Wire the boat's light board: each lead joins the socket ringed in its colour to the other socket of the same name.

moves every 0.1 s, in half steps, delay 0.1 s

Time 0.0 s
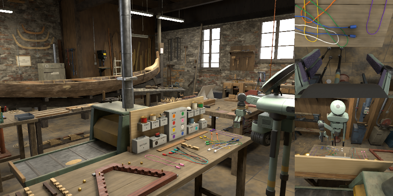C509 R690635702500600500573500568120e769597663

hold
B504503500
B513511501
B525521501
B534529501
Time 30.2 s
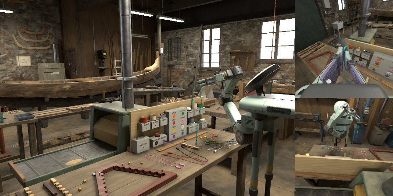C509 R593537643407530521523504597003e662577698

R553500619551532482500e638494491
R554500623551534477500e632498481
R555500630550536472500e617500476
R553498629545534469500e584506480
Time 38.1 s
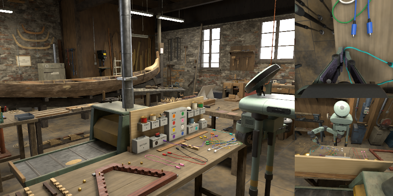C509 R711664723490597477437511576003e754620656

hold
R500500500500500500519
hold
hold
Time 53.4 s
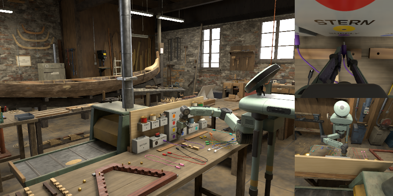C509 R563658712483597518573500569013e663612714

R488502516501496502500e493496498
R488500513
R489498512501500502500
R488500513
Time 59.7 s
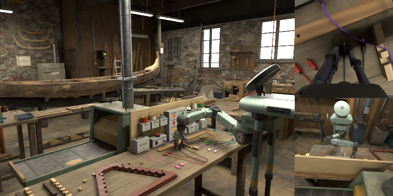C509 R556667670491597521592500539021e638606707

hold
hold
hold
R500500500500500500495
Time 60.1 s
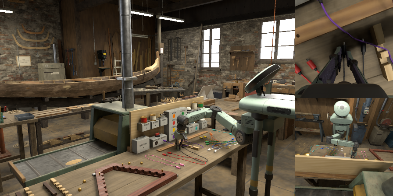C509 R557667670491597521592500539013e638606707

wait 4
R495478491e492482491
R486456478
R473450457
R465462441
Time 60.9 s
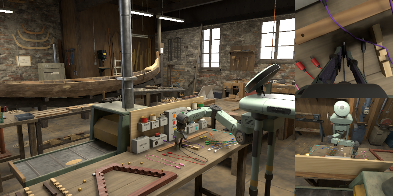C509 R555661667491597521592500539013e634602704

R457468429e434480457
R452470417e427478447
R449470414e426482442
R452472417e430488441
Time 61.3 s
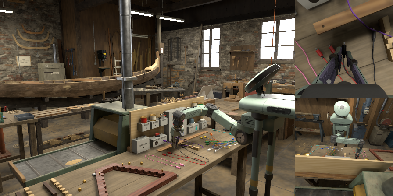C509 R545655651491597522592500539013e619598693

R451472416e432490437
R451474418e437490433
R447474427500496500500e442492434
R442478442501490502500e449498438
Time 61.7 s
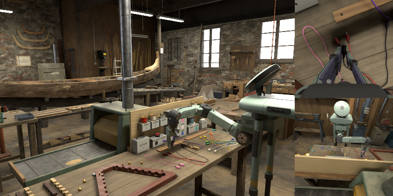C509 R535649634492597521592499539013e605596679

R429492477501482502500e461508455
R414508514500472503500e469520471
R398526554500464503500e475534487
R391540579500462503500e472544490
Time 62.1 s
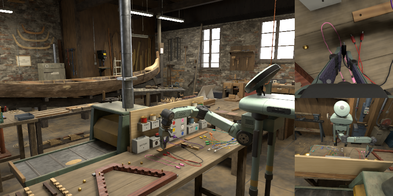C509 R522647630489597521587499550013e599598672

R400546584501470502500e474546488
R423544572503480503500e478538487
R450532549
R472518529
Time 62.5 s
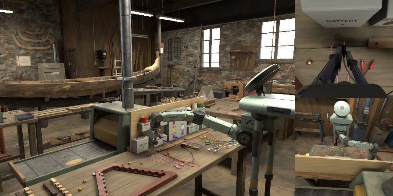C509 R502656645485597518574499567013e594607669

R491508514
hold
hold
hold
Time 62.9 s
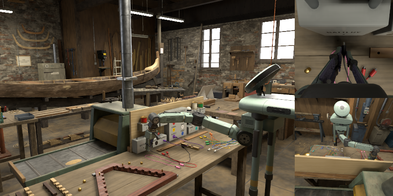C509 R498658649484597518573500568013e593609668

R498500501
hold
hold
hold
R497500503500498500500
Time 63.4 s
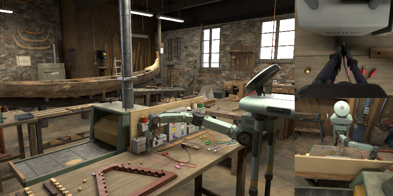C509 R498658649484597518573500568013e592609668

R494500508
R489500512497496500500
R486500515497496500500
R486502515
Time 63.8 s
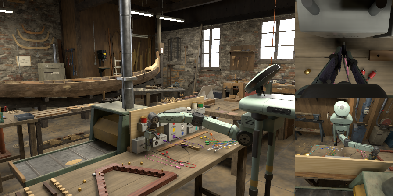C509 R496658651484597517572500570013e592610667

R486502512500498500500
R488500513501498502500
R488500513
R489500518504500505500
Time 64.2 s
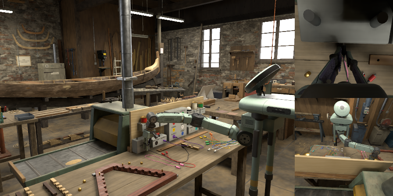C509 R494658653484597516571500571013e591610666

R487502522507500508500
R486502523
R484502524
R486504523505502503500
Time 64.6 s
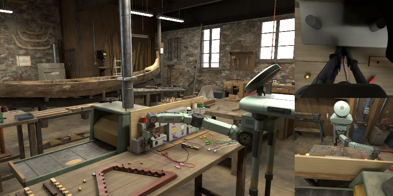C509 R493658654482597517570500571013e590611665

R490504519
R497502508501502502500
R500500503497502497500
R501500502
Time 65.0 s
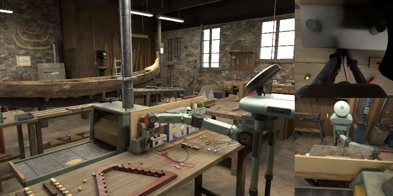C509 R492658655483597517571500571013e590611665

hold
R503500503
hold
hold
R501500502500502500510
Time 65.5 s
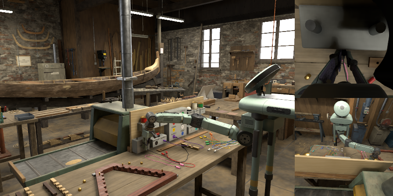C509 R492658655483597517571500571013e590611665

R501500502500500500506
hold
hold
R502490499500502500526
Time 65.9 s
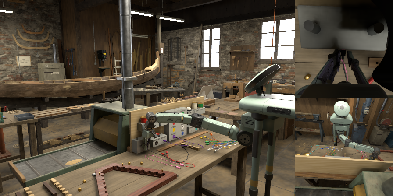C509 R493658655483597517571500571019e590611665

R505474496e500480494
R517462486e508472503
R536464471e520470523
R557476471499502498500e532474543
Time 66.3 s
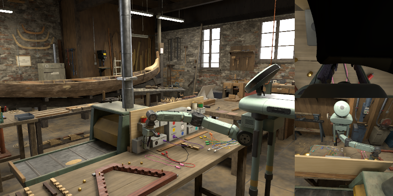C509 R495653653483597517571500570038e592606667

R573488490499504498500
R590494509499508498500
R603496527499510498500
R611496536499512498500e584478581
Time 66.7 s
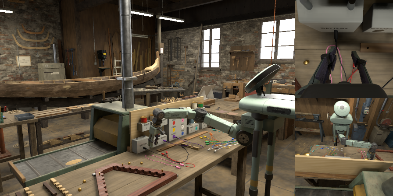C509 R511650652484597518574500567045e604602682

R613496539499512498500e588476574
R613494539499512498500e589480566
R611494539497510497500e592486560
R613496539499510496500e594488553
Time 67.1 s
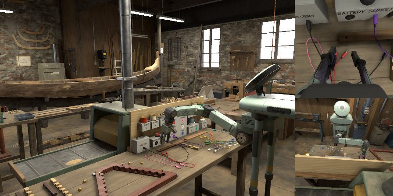C509 R535649659484597519579501561045e624598697

R612494538500512497500e595490545
R611494536500512497500e598490540
R609494538499512498500e602494536
R597496535499510498500
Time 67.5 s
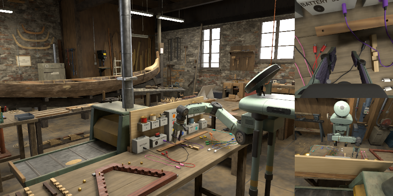C509 R555648666486597520583501556045e639596704

R573498526499508498500
R548498516
R523500509
R508500503500502497500
